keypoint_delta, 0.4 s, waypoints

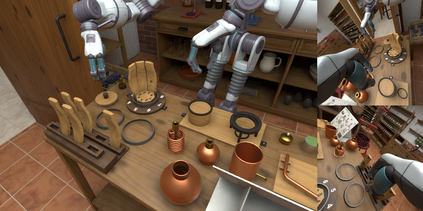R -259 412 717, 0 100 -5, 11 -5 -99, 25, tips 21 36 153, 29 80 155, 6 80 154. L 144 370 663, 0 100 0, 99 0 14, 25, tips 21 -36 153, 30 -81 155, 6 -80 155. Base. Camera 654, -4 64 77, 100 6 0

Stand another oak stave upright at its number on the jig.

R440505417511501488469499504t500500500i500500499m500500500 L500501499504499500495499499t500501500i500500500m500499500 B500500500
